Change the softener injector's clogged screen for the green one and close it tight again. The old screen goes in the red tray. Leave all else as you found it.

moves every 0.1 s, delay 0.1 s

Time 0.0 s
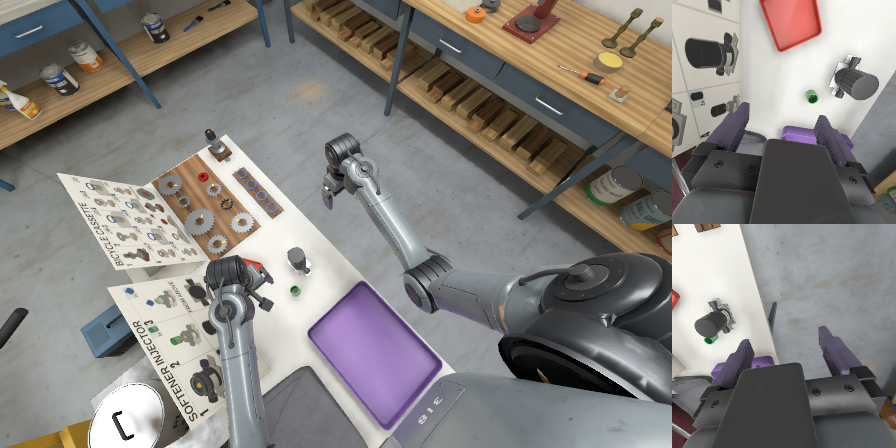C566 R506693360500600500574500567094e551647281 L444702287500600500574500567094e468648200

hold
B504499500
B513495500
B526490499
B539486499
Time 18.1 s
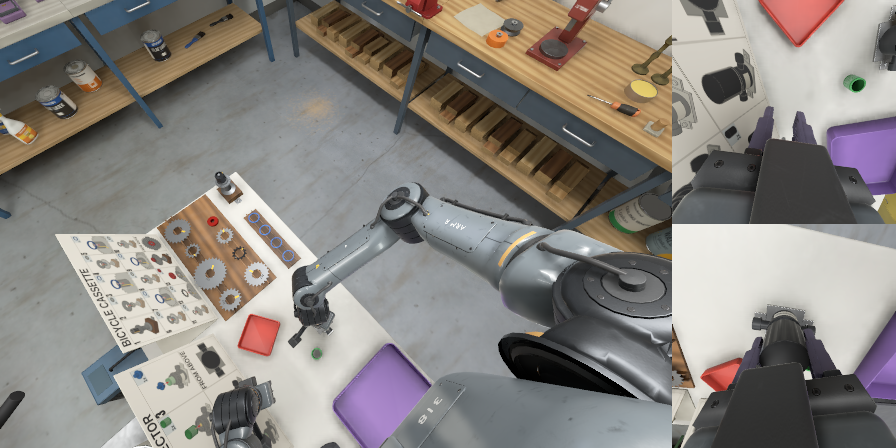C566 R485733272500600500591500458056e535623311 L449715223500600500594500534030e486644142

hold
R500497500500501500510
R500497500500501500509
hold
hold
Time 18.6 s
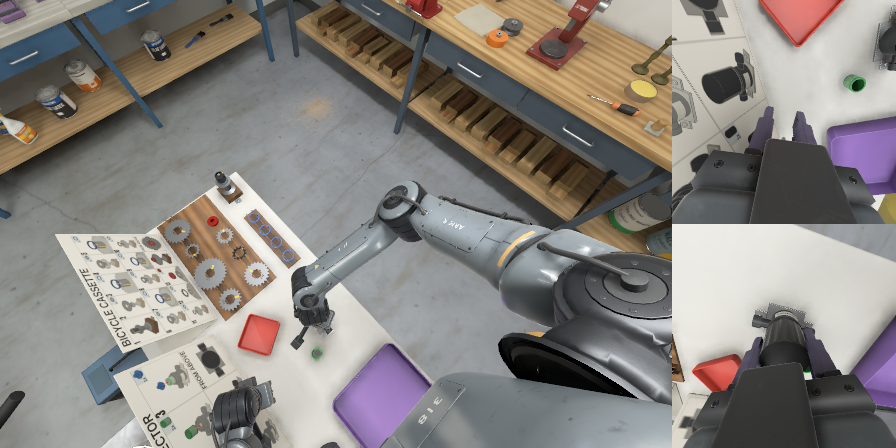C566 R485733272500600500593500463056e534622311 L450715223500600500594500534030e486644142

hold
hold
R499500499500504500500
R500500499500522500500
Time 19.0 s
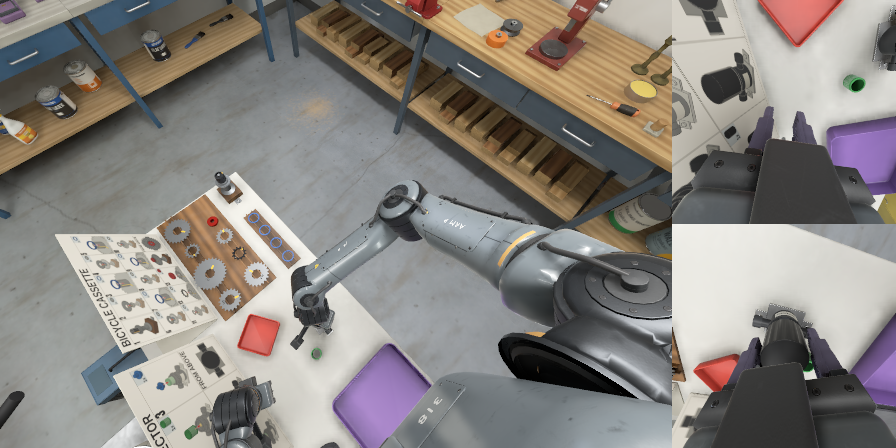C566 R485732272500600500593500462065e534622311 L450715223500600500594500534030e486644142

R500501500500542500500
R501501500500551500500
R500501500500552500500e521518489
R500501500500552500500
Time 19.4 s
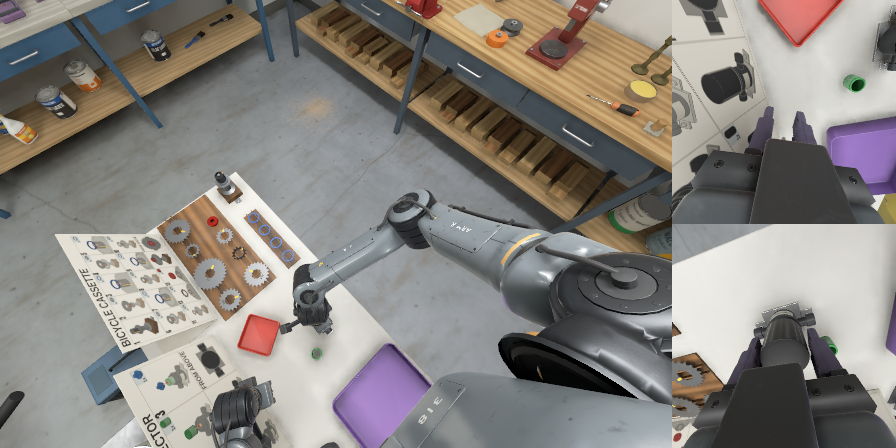C566 R485732272500600500551500414065e539627309 L450715223500600500594500534030e486644142

R500502500500552500500
R500501500501551500500
R500501500501552500500
R500501500500552501500
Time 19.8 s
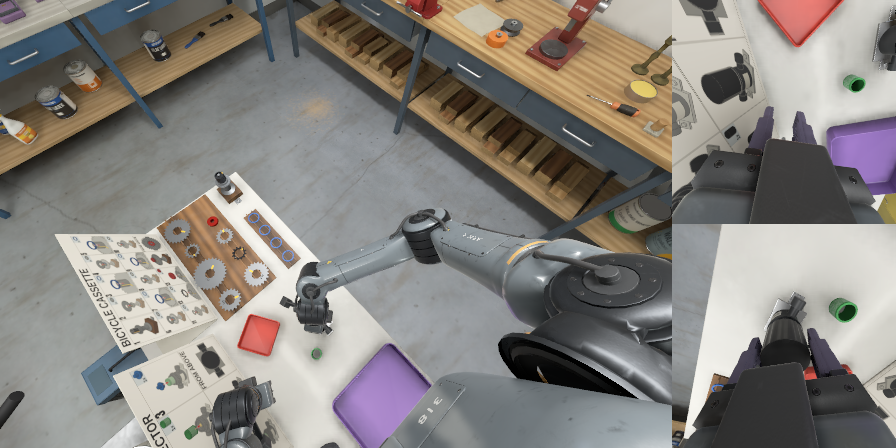C566 R485733272500600500474500403065e547634303 L450715223500600500594500534030e486644142

R500500500500551500500
R500500500500551500500
R499500499500552500500e517515476
R500500500501552500500
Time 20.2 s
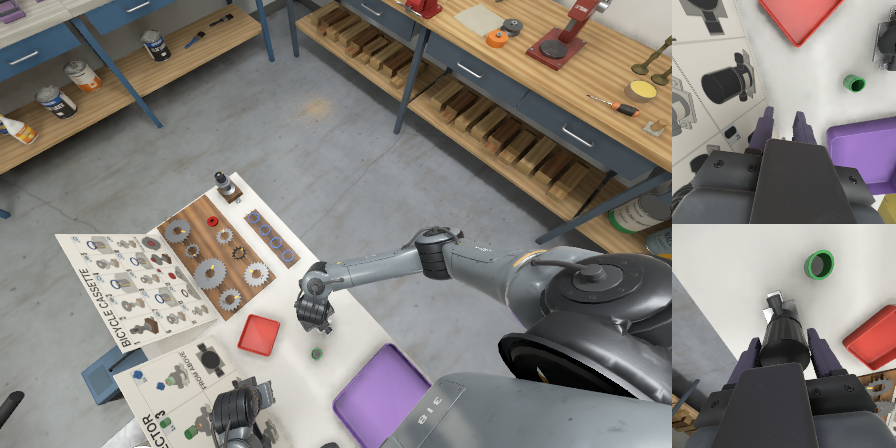C566 R485733272500600499412500452065e554640295 L450715223500600500594500534030e486644142

R500500499501552500500
R499500500500551500500
R500500500500551500500
R500500500501552500500
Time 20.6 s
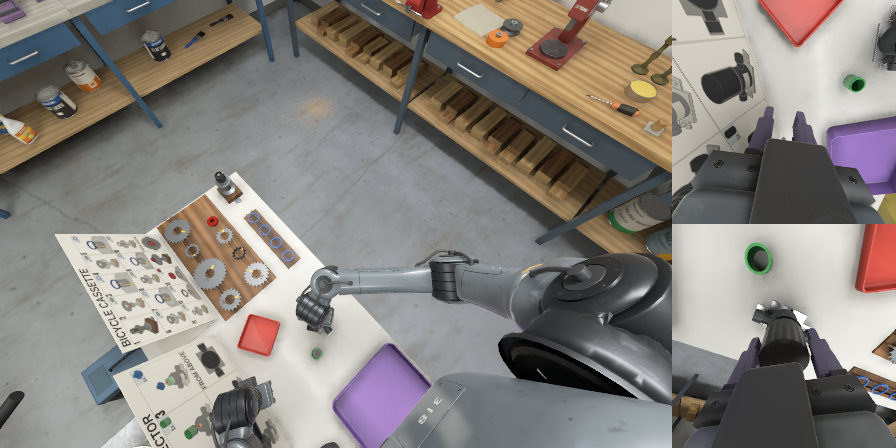C566 R484733272500600499405500530065e561646283 L450715223500600500594500534030e486644142

R500500500501552500500
R500500499500551500500
R500500500500551500500
R500500500501551500500
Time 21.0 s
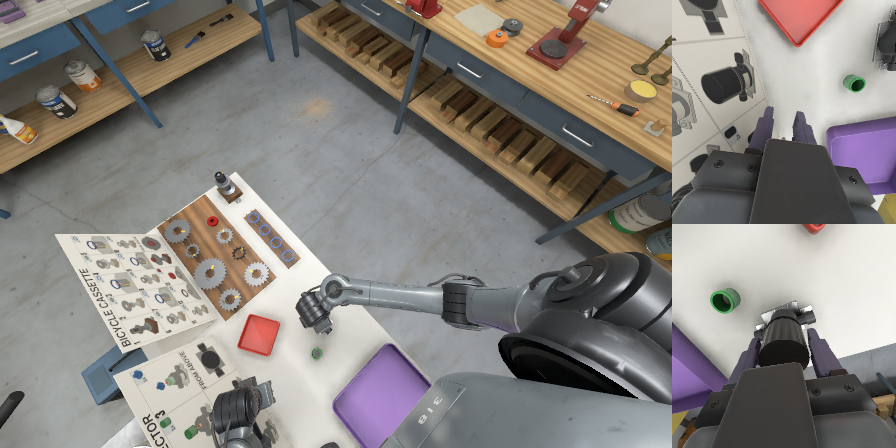C566 R485733272500600499456501590065e566650270 L450715223500600500594500534030e486644142

R499500500501551500500
R500500500501551500500
R500500500501551501500
R500500500500551501500
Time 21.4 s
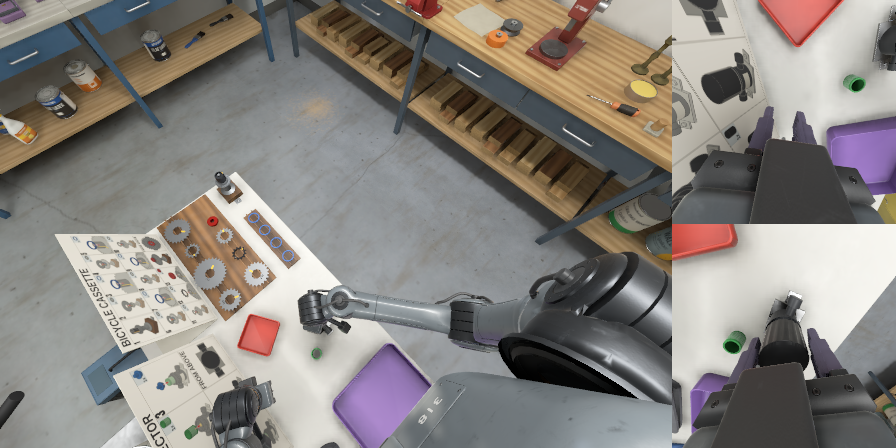C566 R485733272500600500535500594065e569651260 L450715223500600500594500534030e486644142

R500500500500551500500
R499499500501551500500
R499500500501551500500
R500500500500551500500
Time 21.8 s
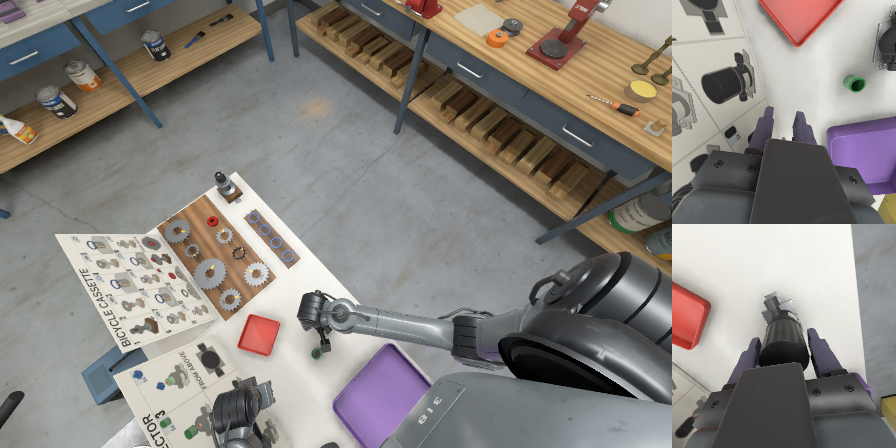C566 R485733272500600500592500540065e569651253 L450715223500600500594500534030e486644142

R500500500500552500500
R500500500500551500500
R500500500501547499500
R500500500501529499500
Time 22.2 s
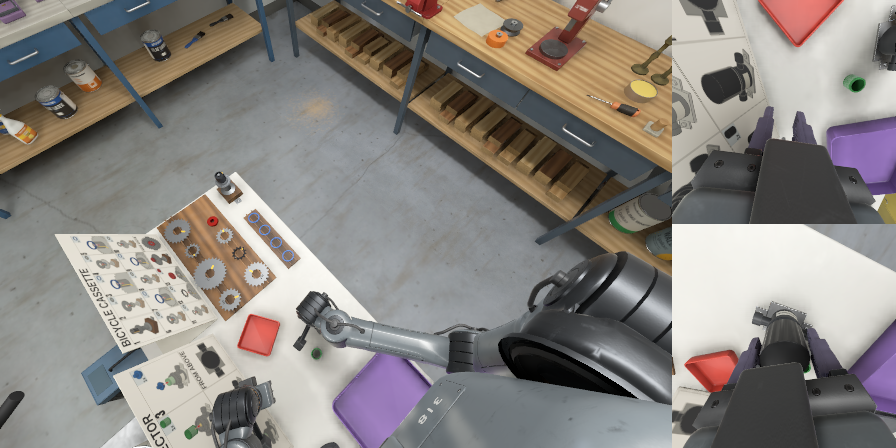C566 R485733272500600499593500462065e565651245 L450715223500600500594500534030e486644142

hold
R501500501500501500500
R500500501500500500480
hold
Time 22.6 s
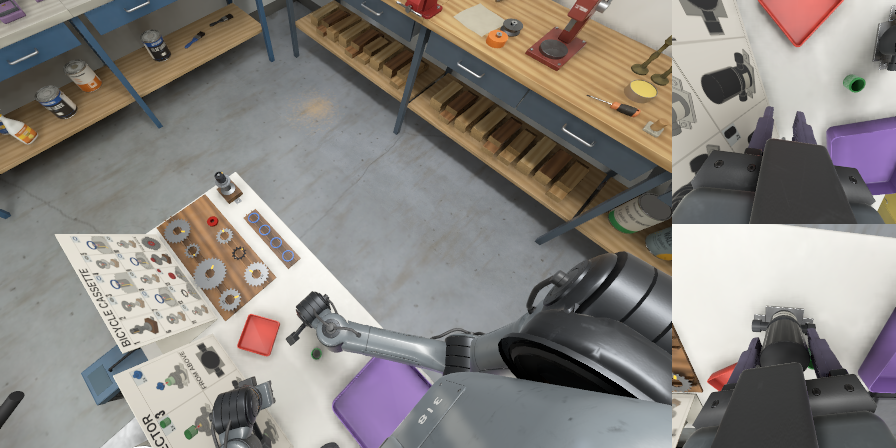C566 R485733272500600500585500447065e563650243 L450715223500600500594500534030e486644142

hold
hold
hold
R500500500
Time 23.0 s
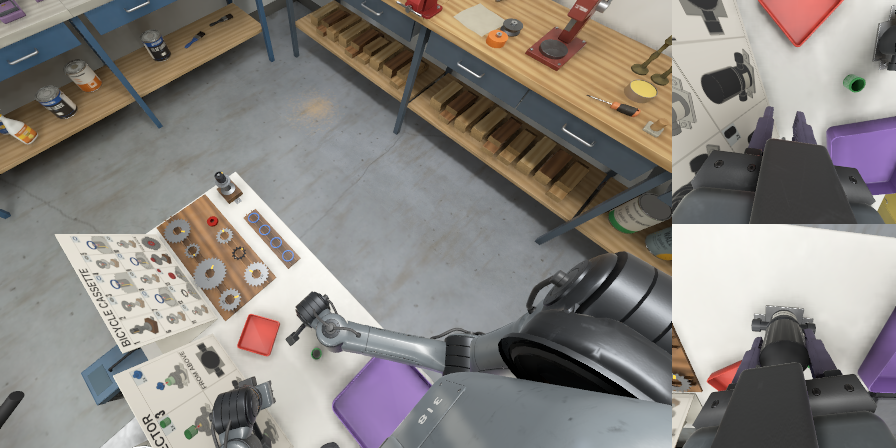C566 R485733272500600500585500447056e563650243 L450715223500600500594500534030e486644142

R500500500500496500500
R500500500500478500500
R500500500500458501500
R500500500500449500500
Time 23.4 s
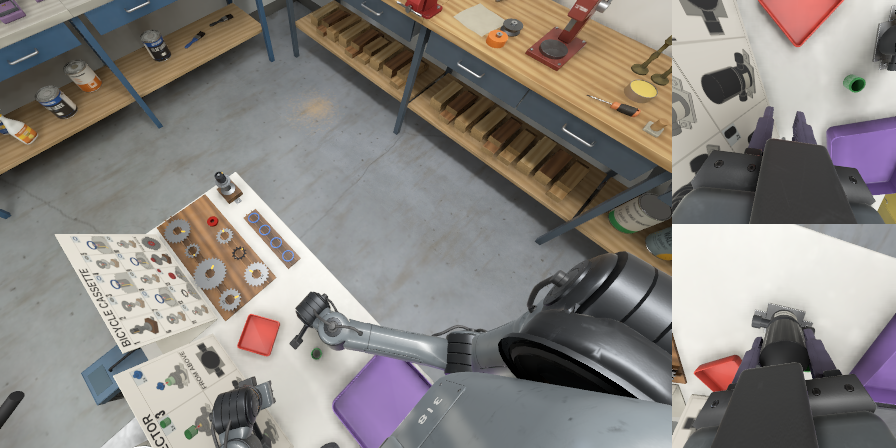C566 R485733272500600500592500460056e564650244 L450715223500600500594500534030e486644142

R500500500500447500500
R500500500500447501500
R500500500500448501500
R500500500500448500500
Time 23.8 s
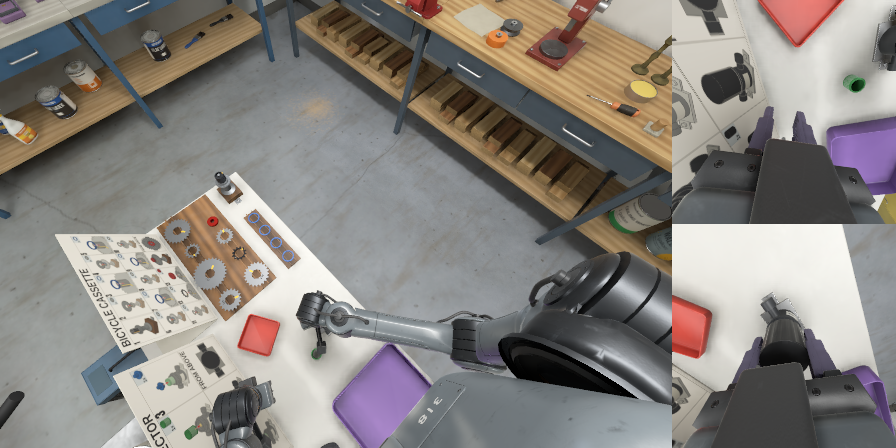C566 R485733272500600500588500547056e568651251 L450715223500600500594500534030e486644142

R500500500500447500500
R500500500500447501500
R500500500500447501500e499499521
R500500500500448500500
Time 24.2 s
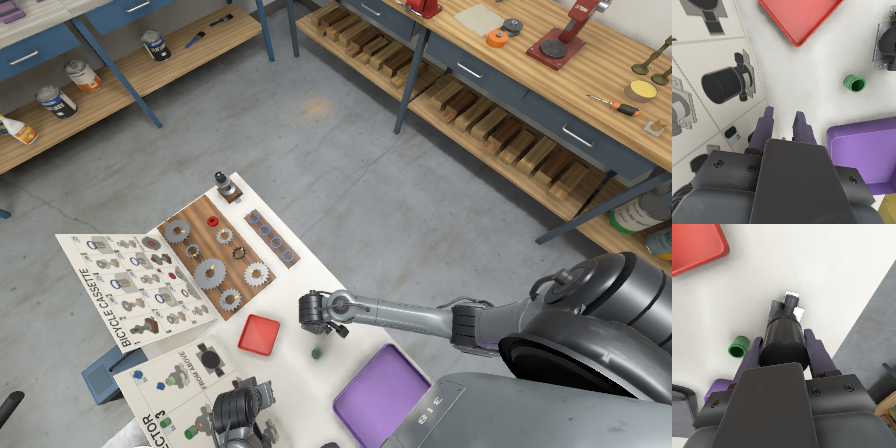C566 R485733272500600500527500596056e569651258 L450715223500600500594500534030e486644142

R500500500500448500500
R500500500500447500500
R500500500500447500500
R500500500500447500500
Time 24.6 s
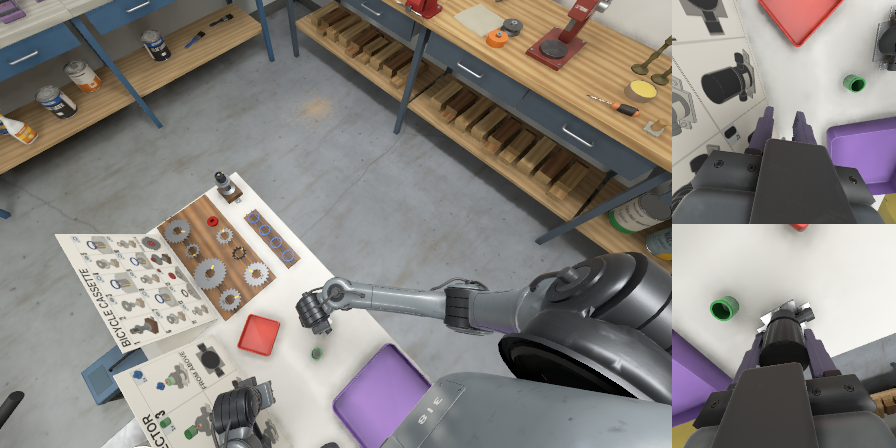C566 R484733272500600500450500586056e567650268 L450715223500600500594500534030e486644142

R500500501500448500500
R500500501500448500500
R500500501500447500500
R500500501500447500500
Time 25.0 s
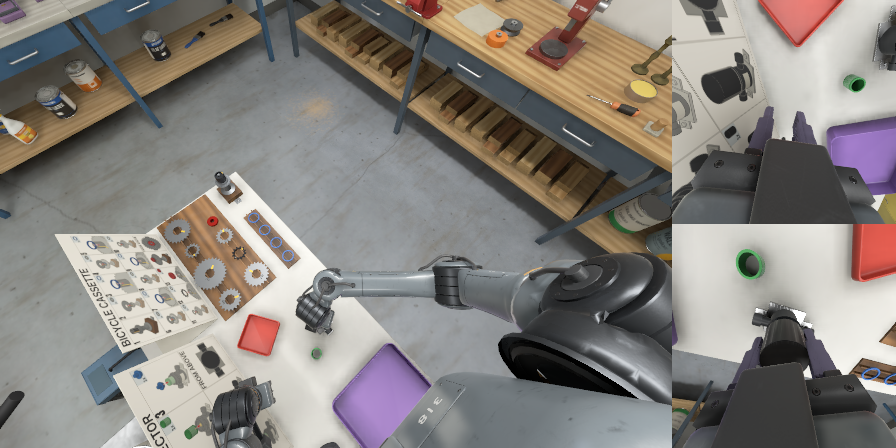C566 R484733272500600500403500524056e562647281 L450715223500600500594500534030e486644142

R500500501500448500500
R500500501500448500500
R500500501500447500500
R500500501500447500500
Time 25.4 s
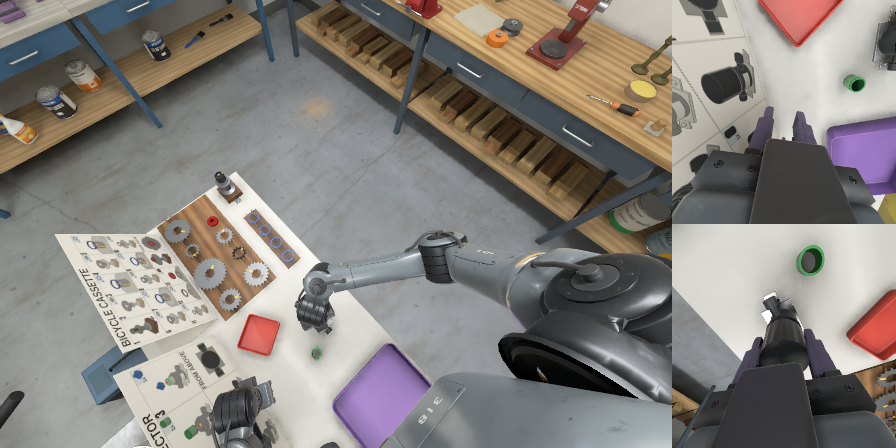C566 R485733271500600500416500446056e556641293 L450715223500600500594500534030e486644142

R500500501500448500500
R500499501500448500500
R500499501500447500500
R500499501500447500500e485487513
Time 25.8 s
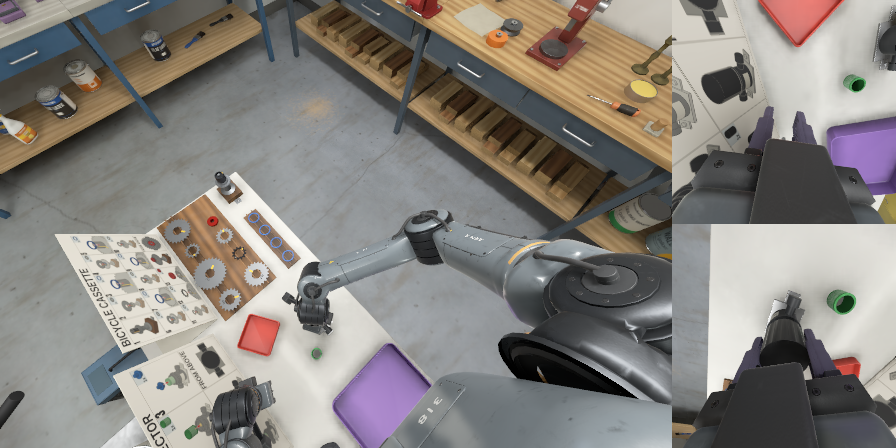C566 R485732271500600500481500402056e549635302 L450715223500600500594500534030e486644142

R500498501500448500500
R500498501501448500500
R500498501501447500500
R500497501501447500500
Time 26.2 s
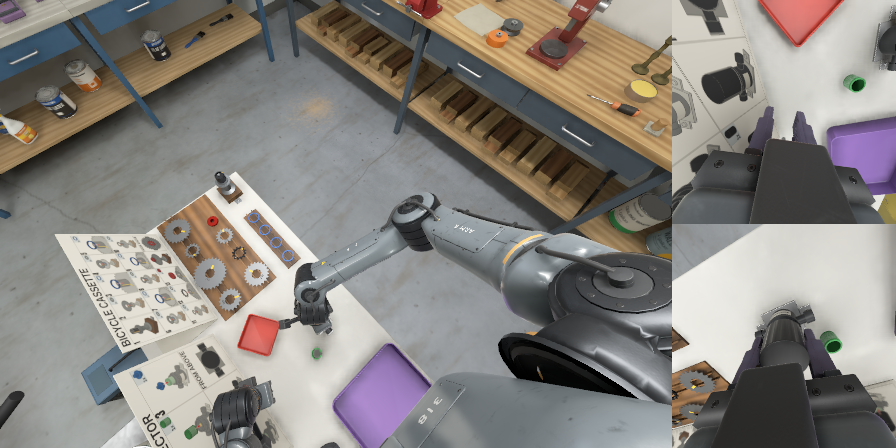C566 R485732272500600500549500413056e542628308 L450714223500600500594500534030e486644142

R500497501500452500500
R500499501500471500500
R500500500500490500500
hold
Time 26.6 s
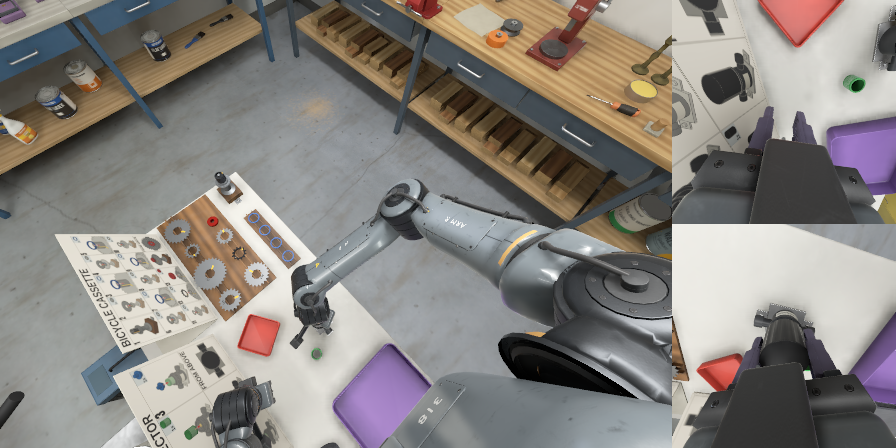C566 R485731272500600500593500462056e535622312 L450714223500600500594500534030e486644142

hold
R500490500
R500480500
R500475501
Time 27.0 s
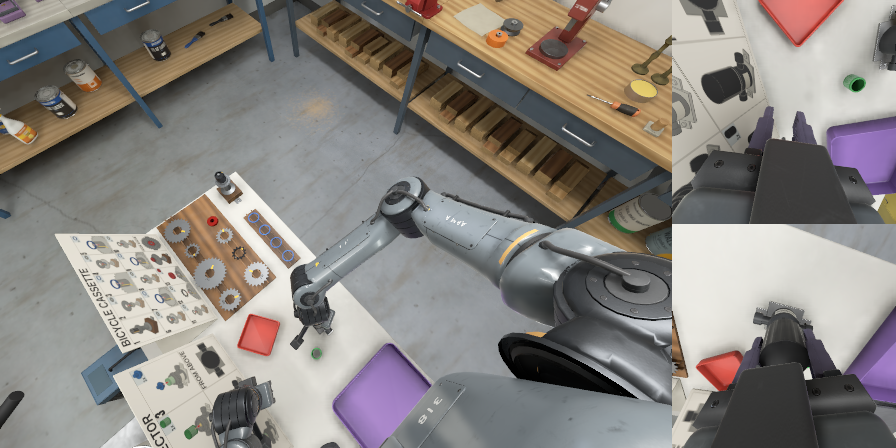C566 R485728272500600500593500463056e535621312 L450714223500600500594500534030e486644142

R499473502 L501500502
R492474515 L506501509
R485478530 L512502518
R480487540 L520503529
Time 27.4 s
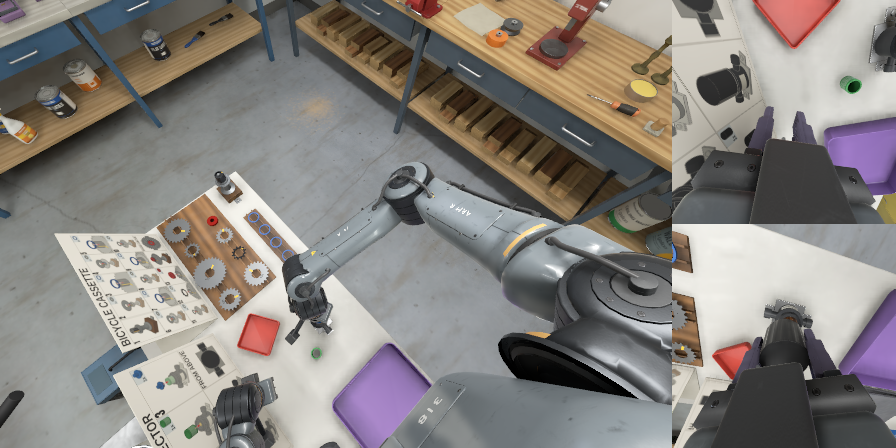C566 R483718274499600500593501462056e535616317 L451715225500600500594500534030e485645143

R478496543 L526503537
R478500545 L528504539
R477500546 L528504540
R477500546 L528504540
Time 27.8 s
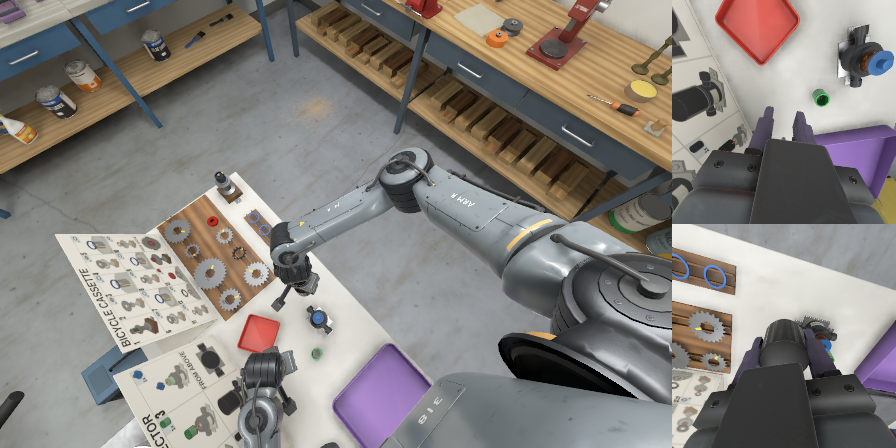C566 R474715293500600500593500462056e533610320 L461716239500600500594501534030e475648151

R478499544 L528504541
R480499541 L529504540
R482500536 L528503539
R487500525 L525504535
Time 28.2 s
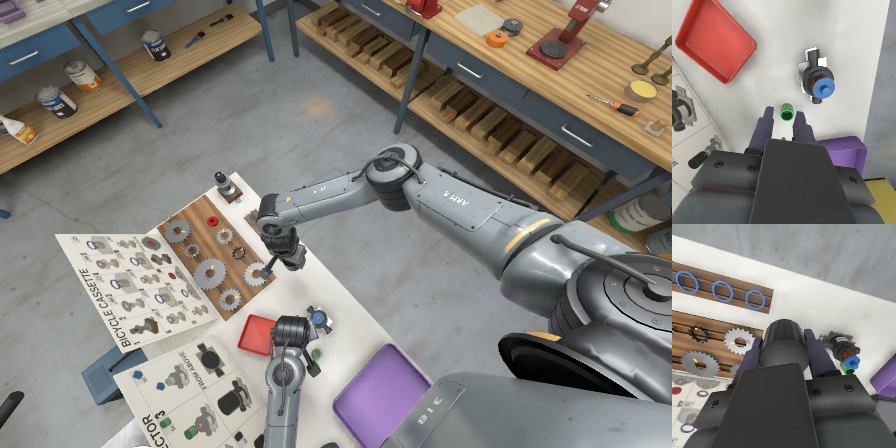C566 R464715315500600500593500462056e527606320 L476718259500600500594501534030e472651168

R492500516 L522505531
R497500507 L515506521
L508506511
L503504503
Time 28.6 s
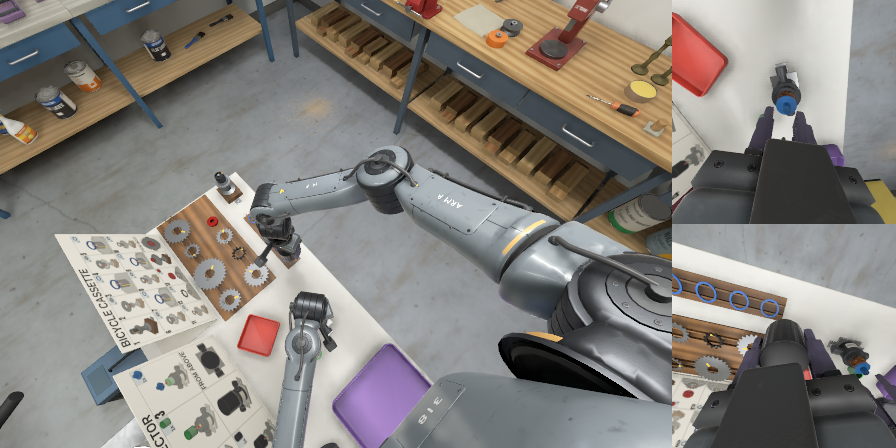C566 R461715321500600500593500462056e522605318 L484721271500600500594500534030e473651182

L501501501
hold
hold
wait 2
L500509499
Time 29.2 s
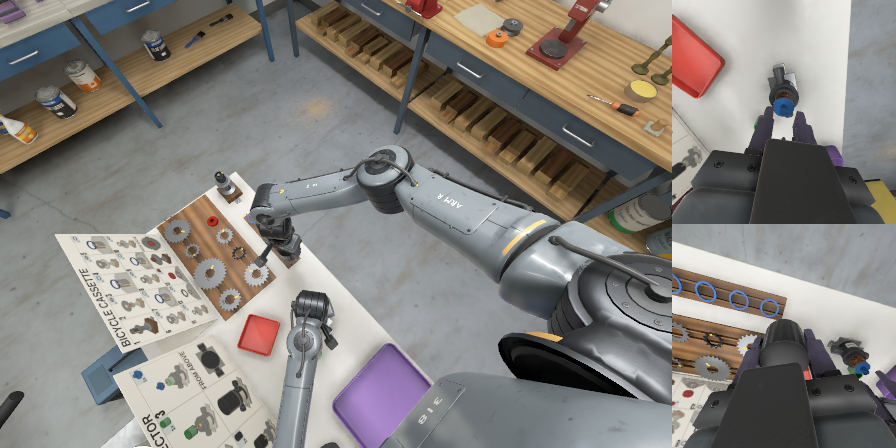C566 R461715321500600500593500462056e522605318 L485721272500600500594500534030e474650183

L500516499
L500515499
L500511500
L500506500
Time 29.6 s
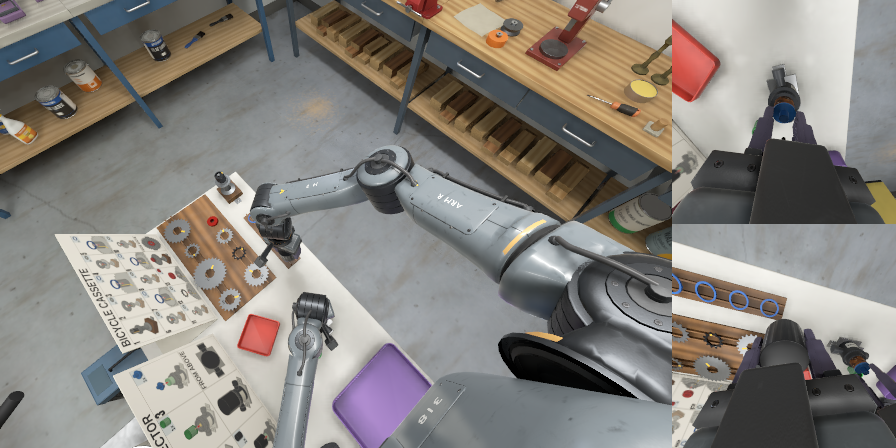C566 R461715321500600500593500462056e522605318 L485727271500600500594500534030e474650184

hold
hold
L500501500500500500470
hold
L500500500
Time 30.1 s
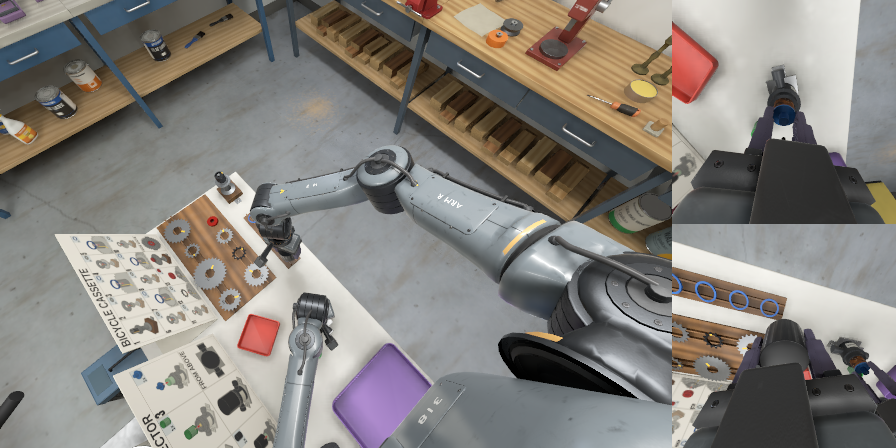C566 R461715321500600500593500462056e522605318 L485728271500600500594500534030e474650185

hold
hold
hold
hold
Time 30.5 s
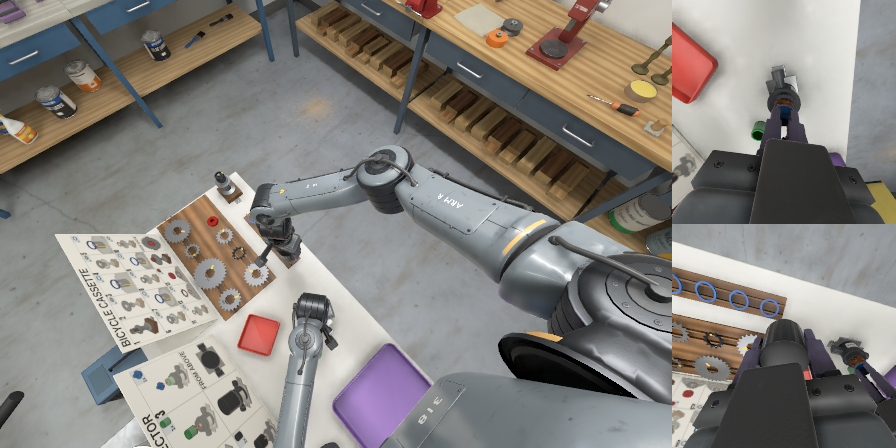C566 R461715321500600500593500462056e522605318 L485728271500600500594500534012e474650185

hold
L500492499
L497485497
L483486489
L469491479
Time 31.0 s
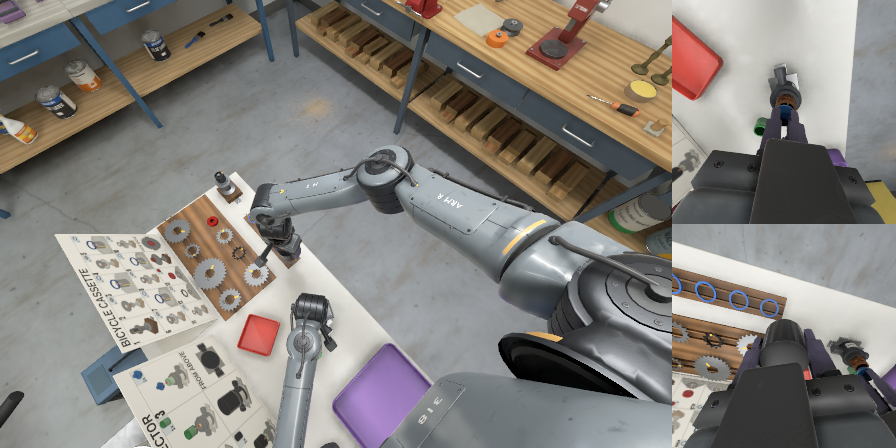C566 R461715321500600500593500462056e522605318 L483724270500600500594500534012e473650183

L462502473
L464515474
L476532484
R500500501 L488544493
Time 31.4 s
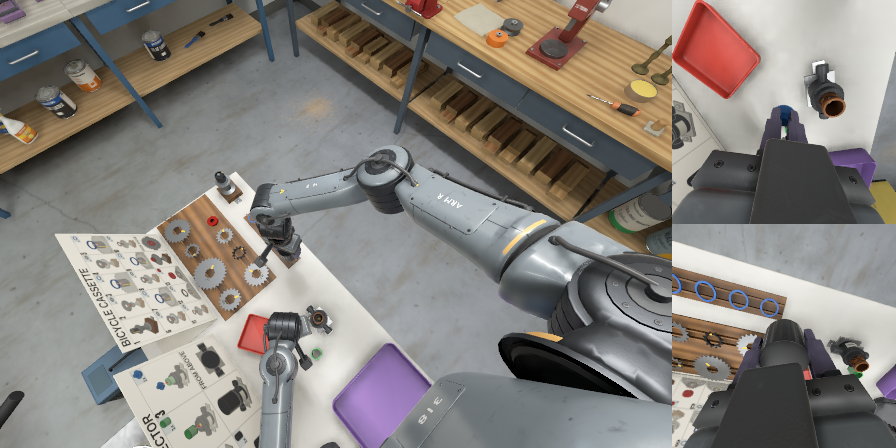C566 R461715321500600500593500462056e522605318 L468728260500600500594500534012e472651172

L496541499
L499533499
L500523500
L500513500500500500518
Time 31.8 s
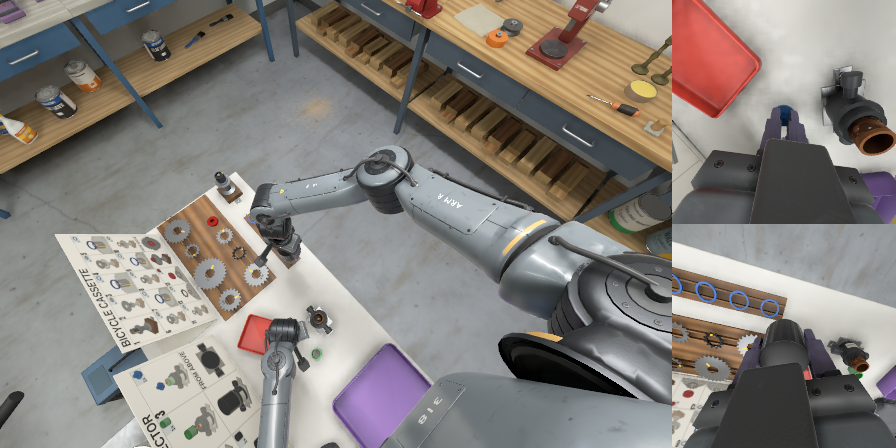C566 R461715321500600500593500462056e522605318 L466745258500600500594500534012e470651176

L500505500
hold
hold
hold
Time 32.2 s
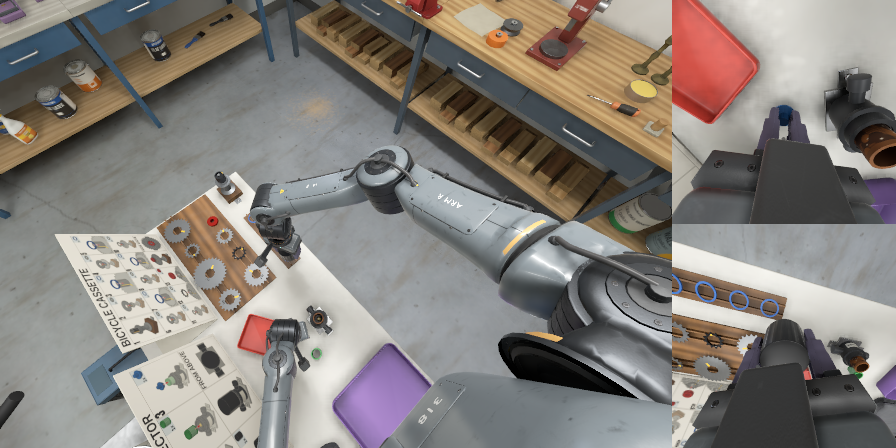C566 R461715321500600500593500462056e522605318 L466747258500600500594500534024e469651178

hold
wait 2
L500489500
L501475501500500500518
L502463501
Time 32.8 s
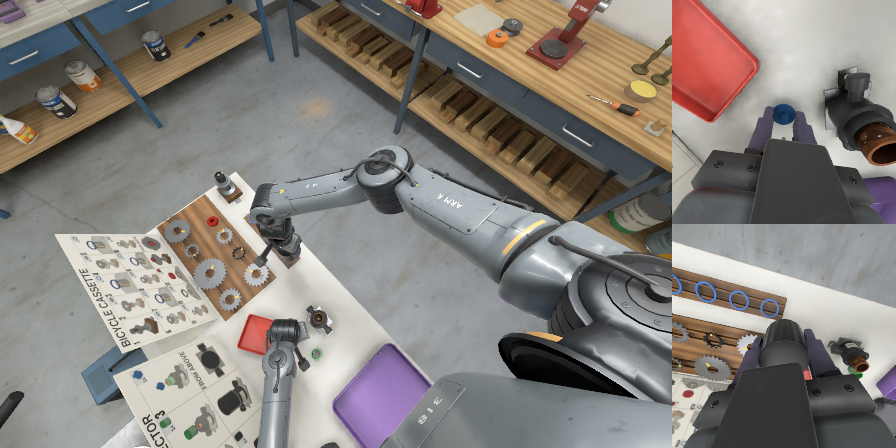C566 R461715321500600500593500462056e522605318 L466745259500600500594500534030e470651177

L505458504
L518465513
L530477522
L534489525
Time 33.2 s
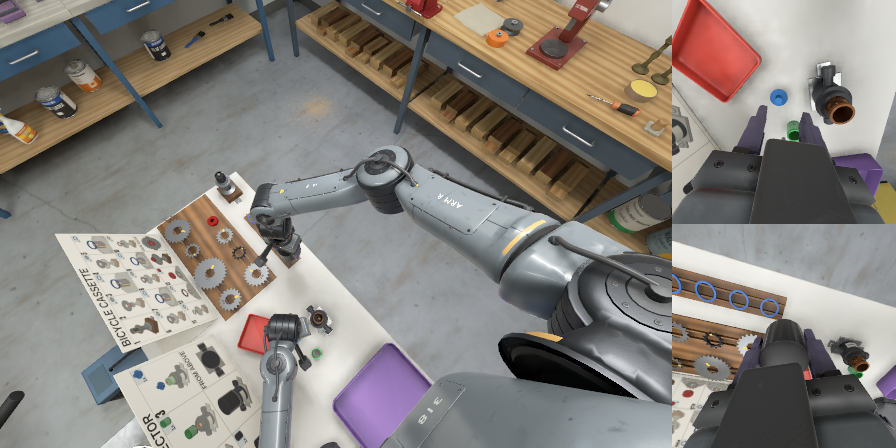C566 R460715321500600500593500462056e522605318 L468730260500600500594500534047e471651174

L531497523
L523502516
L514503510
L505502504
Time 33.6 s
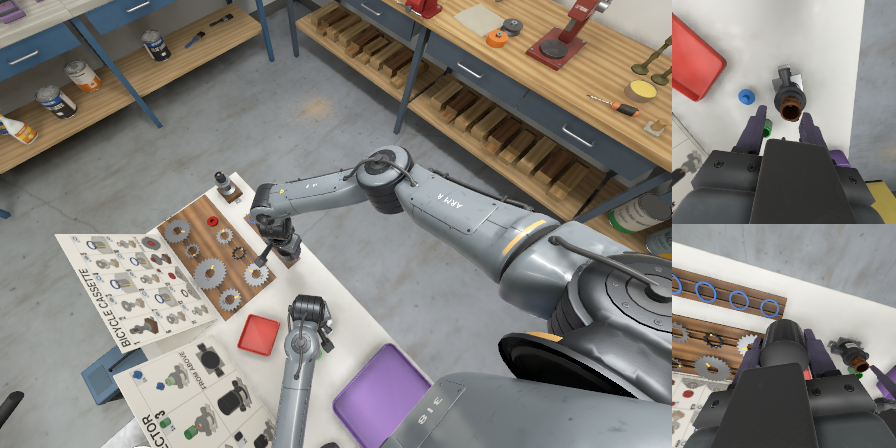C566 R461715321500600500593500462056e522605318 L482726270500600500594500534048e473650183

hold
L500500500
hold
hold
L500509499
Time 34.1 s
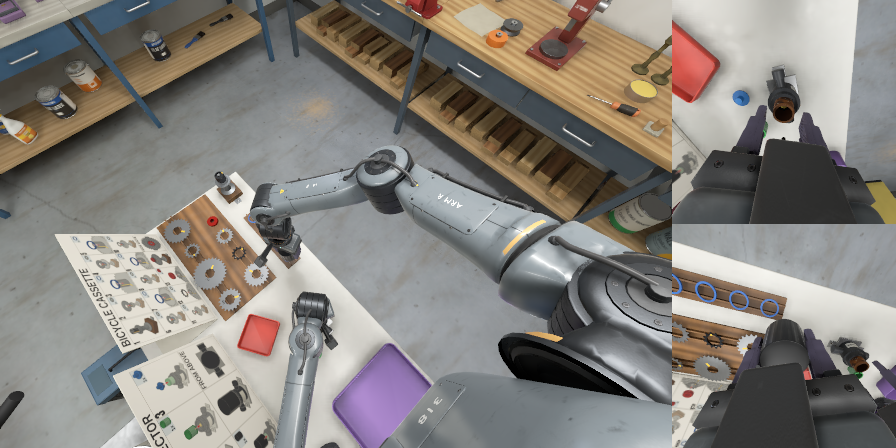C566 R461715321500600500593500462056e522605318 L484727272500600500594500534048e474650185

L501518498
L501517498
L500512500
L499507501
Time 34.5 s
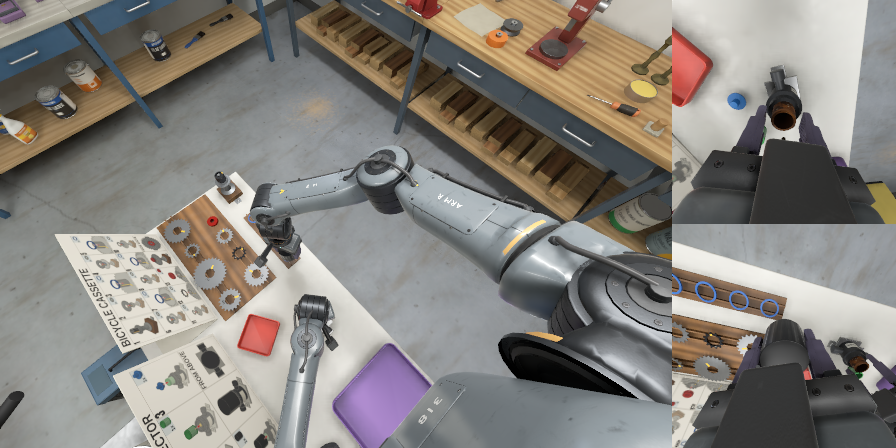C566 R461715321500600500593500462056e522605318 L485732271500600499594500534048e474650186

hold
hold
L500500500500500500477
hold
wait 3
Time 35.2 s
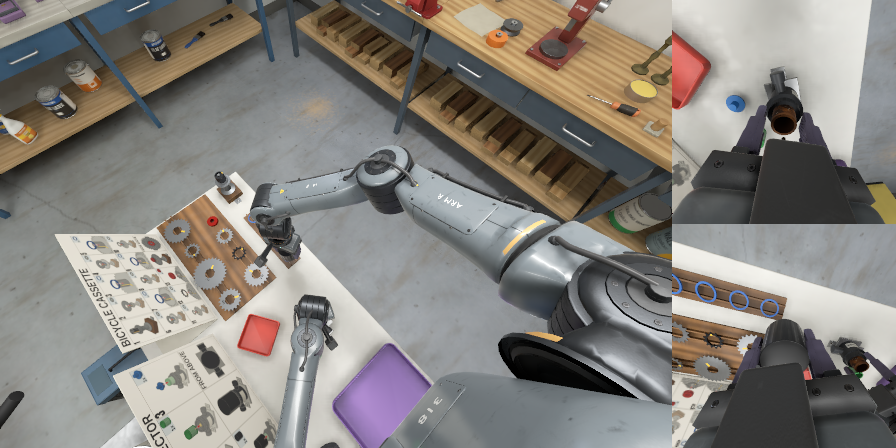C566 R461715321500600500593500462056e522605318 L485734271500600500594500534045e474650186

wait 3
L500500500500500500492
hold
hold
L500493500
L499485499
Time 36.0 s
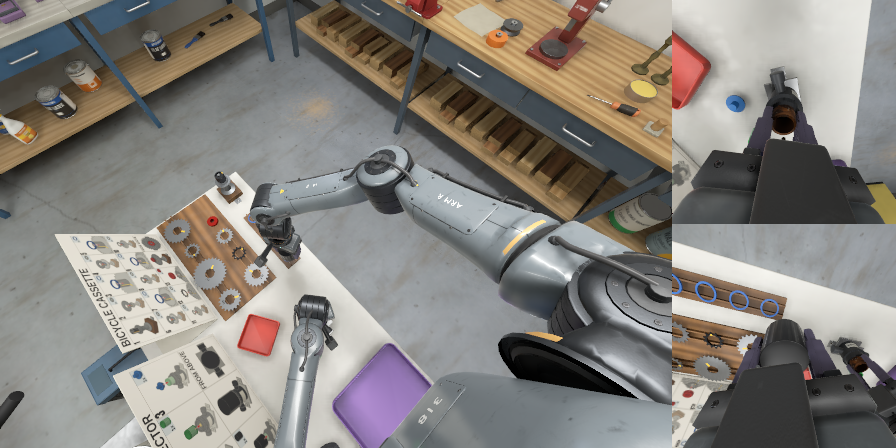C566 R461715321500600500593500462056e522605318 L485734271500600500594500534032e474650186

L491480497
L480479495
L467486492
L457495490
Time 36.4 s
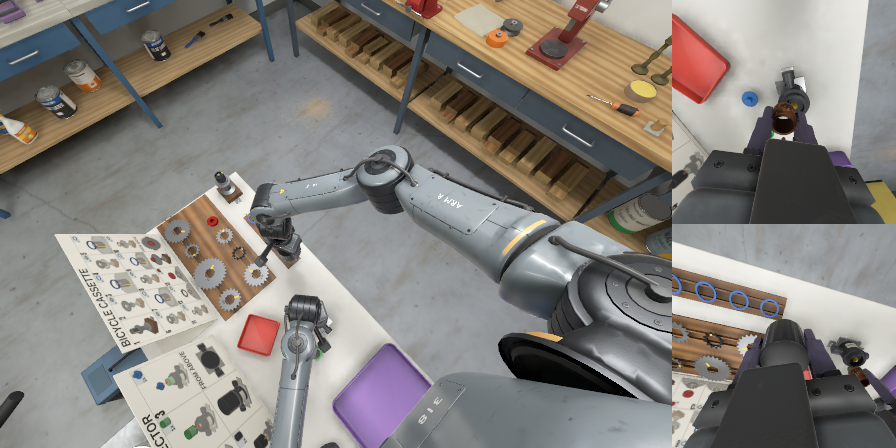C566 R461715321500600500593500462056e522605318 L478725270500600500594500533032e473650182

L453499489
L453500489
L452500490
L452502489
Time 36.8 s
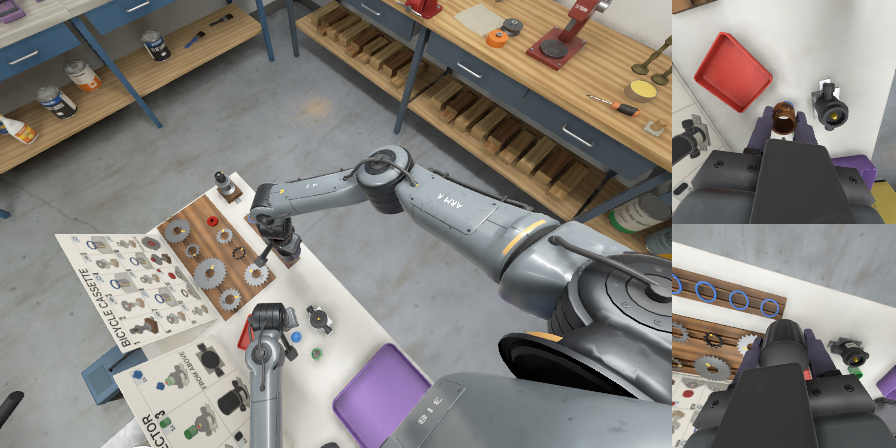C566 R461715321500600500593500462056e522605318 L458725265500600500594500534032e471651178

L453506489
L457512490
L471521494
L486528497
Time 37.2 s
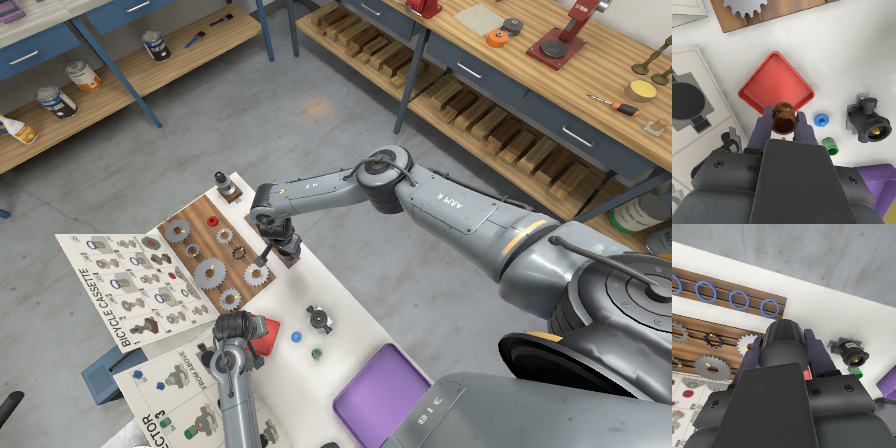C566 R461715321500600500593500462056e522605318 L439728261500600499594500534032e467651178

L495524499
L498516499e492498503
L499507500
L500502500
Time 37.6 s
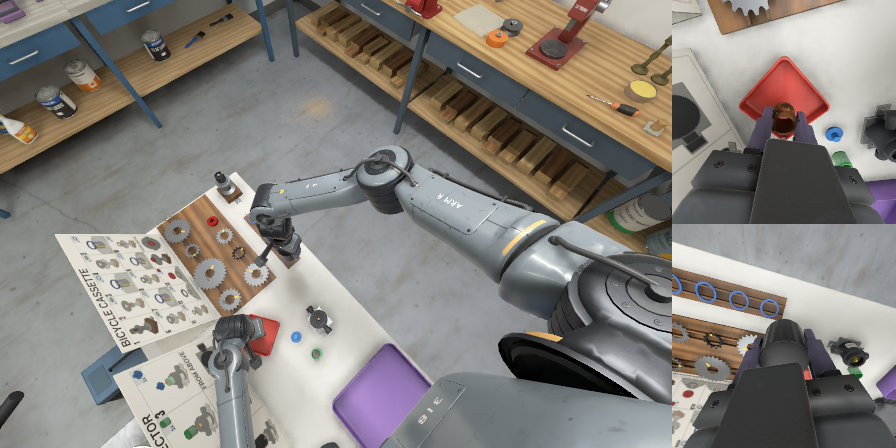C566 R461715321500600500593500462056e522605318 L435738260500600499594500534032e463650181

hold
hold
hold
hold
L500506500
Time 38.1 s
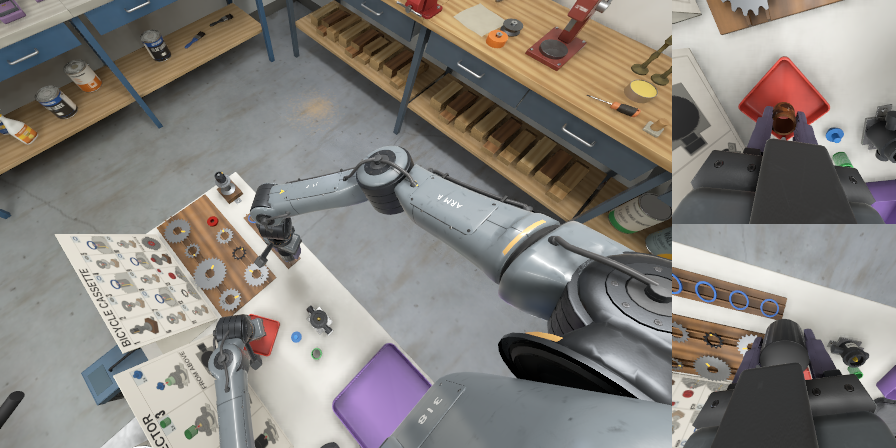C566 R461715321500600500593500462056e522605318 L435738260500600500594500534032e463650181

L500513500
L500514500
L500512500
L500510500
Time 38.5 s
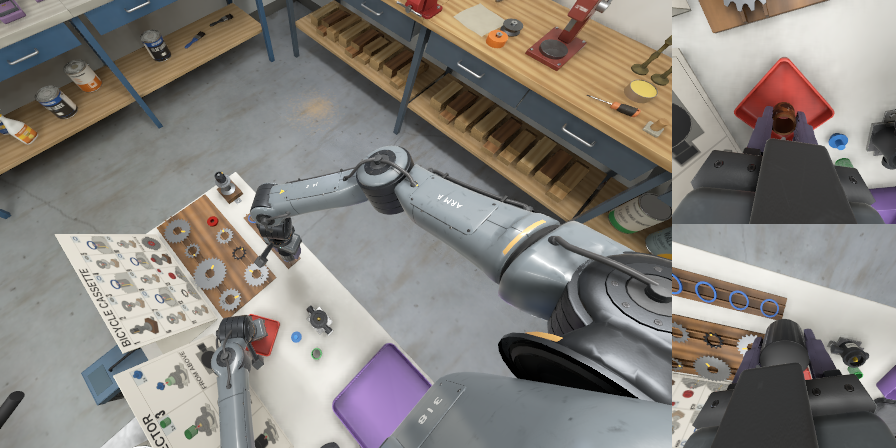C566 R461715321500600500593500462056e522605318 L436743260500600499594500534032e462650183

L500507501500500500515
L500503501
hold
hold
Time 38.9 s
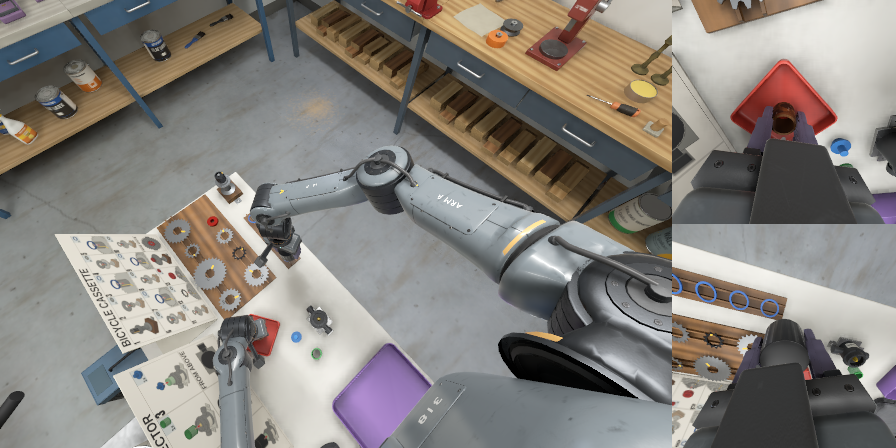C566 R461715321500600500593500462056e522605318 L435746260500600499594500534032e461649185

hold
hold
hold
hold
L500490500
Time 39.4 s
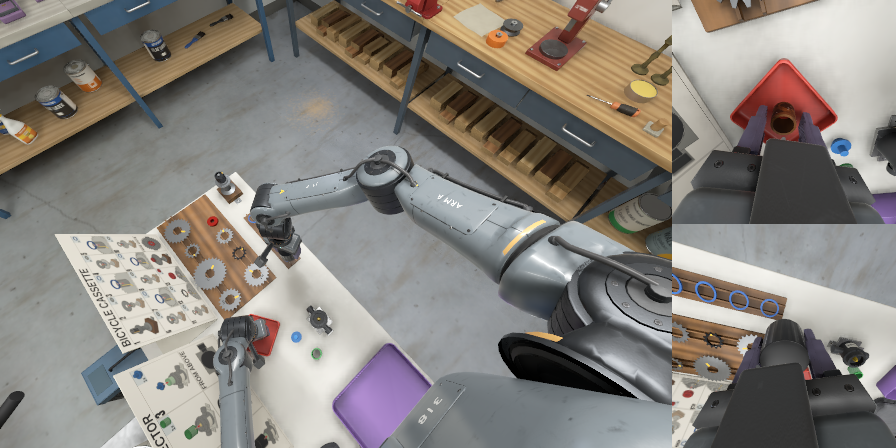C566 R461715321500600500593500462056e522605318 L436746260500600499594500534047e461649185

L503480499
L516479495
L531483490
L541490488
